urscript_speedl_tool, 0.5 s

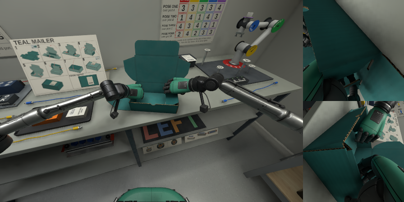R 117 367 427, -4 78 63, -100 -8 4, 45, tips 12 21 123, 19 85 125, 4 77 125, -12 76 122, -28 78 109. L -94 395 445, -18 60 78, -98 -20 -8, 0, tips 17 -37 106, 20 -52 108, 7 -47 63, -11 -43 55, -22 -42 51. Base. Head 0 36. Camera 414, 0 71 70, 100 0 0

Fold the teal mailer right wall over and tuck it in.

speedl(in_tool([0.000, 0.000, 0.000, 0.00, 0.00, 0.00]), a=5) # right
rq_move(177) # right
set_thumb([0.001, 0.005, -0.001]) # right
set_index([0.001, -0.005, 0.000]) # right
set_middle([0.000, 0.000, 0.000]) # right
set_ring([0.000, 0.000, 0.000]) # right
set_little([0.000, 0.000, 0.000]) # right
speedl(in_tool([0.004, -0.001, 0.002, 0.00, 0.06, 0.01]), a=5) # left
rq_move(255) # left
set_thumb([0.000, 0.000, 0.000]) # left
set_index([0.000, 0.000, 0.000]) # left
set_middle([0.000, 0.000, 0.000]) # left
set_ring([0.000, 0.000, 0.000]) # left
set_little([0.000, 0.000, 0.000]) # left
set_base([0.000, 0.000, 0.000])
set_head([0.00, 0.00])
